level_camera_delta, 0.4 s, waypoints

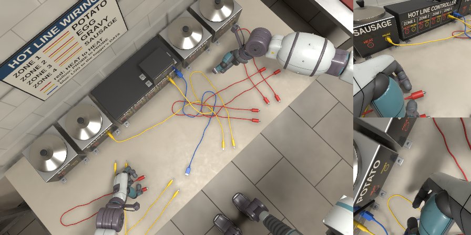R 146 1172 408, -74 45 -49, 28 88 38, 12, tips 24 35 133, 26 81 135, 9 54 93. L -190 1241 -65, 43 90 5, 42 -15 -89, 14, tips 24 -34 133, 26 -82 135, 9 -54 93. Base. Camera 1260, -2 98 17, 100 2 0

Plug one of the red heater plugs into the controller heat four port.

R500500501500500500501t499500501i500500500m500500499 L508520508500500501492t500495500i500507500m500500500 B500500500
